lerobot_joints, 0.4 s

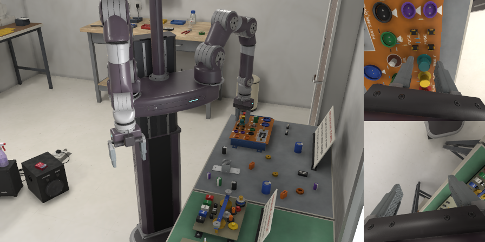R joints 16 19 21 128 0 12 -16, 319 -260 245, 0 0 -100, 0 100 0, 94. L joints 112 35 60 84 -14 0 27, -48 450 62, 0 0 -100, -82 -57 0, 44. Torso joints 904. Base. Camera 1322 -490 938, -81 35 -47, 40 91 -1
{"right_j1.pos": 15.5, "right_j2.pos": 18.8, "right_j3.pos": 21.5, "right_j4.pos": 127.9, "right_j5.pos": 0.1, "right_j6.pos": 11.9, "right_j7.pos": -15.6, "right_grip.pos": 100, "left_j1.pos": 112.3, "left_j2.pos": 35.4, "left_j3.pos": 60.2, "left_j4.pos": 84.1, "left_j5.pos": -14.5, "left_j6.pos": 0.5, "left_j7.pos": 26.7, "left_grip.pos": 46, "t1.pos": 903.9, "forward.pos": 0.0, "left.pos": 0.0, "turn_left.pos": 0.0}

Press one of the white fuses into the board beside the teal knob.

{"right_j1.pos": 15.5, "right_j2.pos": 18.8, "right_j3.pos": 21.5, "right_j4.pos": 127.9, "right_j5.pos": 0.1, "right_j6.pos": 11.9, "right_j7.pos": -15.5, "right_grip.pos": 100, "left_j1.pos": 111.5, "left_j2.pos": 33.8, "left_j3.pos": 50.3, "left_j4.pos": 95.4, "left_j5.pos": -13.4, "left_j6.pos": 0.7, "left_j7.pos": 24.5, "left_grip.pos": 46, "t1.pos": 903.9, "forward.pos": 0.1, "left.pos": 0.0, "turn_left.pos": 0.0}
